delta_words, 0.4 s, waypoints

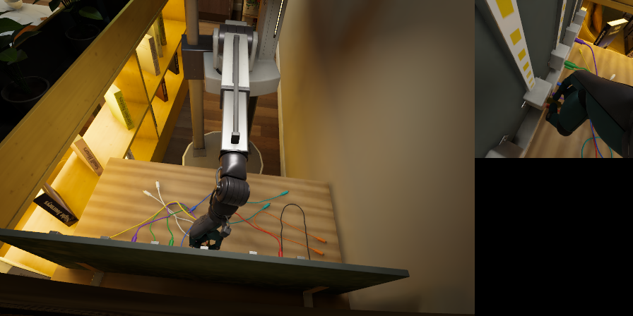R -16 742 187, 26 86 -43, -95 31 4, 0, tips 17 37 105, 19 57 104, 7 32 70, -8 29 64, -17 31 57. Base. Camera 899, 8 81 58, 100 -9 0

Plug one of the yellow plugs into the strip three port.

R down 1 near 7 tipaway 0t505525475i505477481m500499501r500500499l501499501
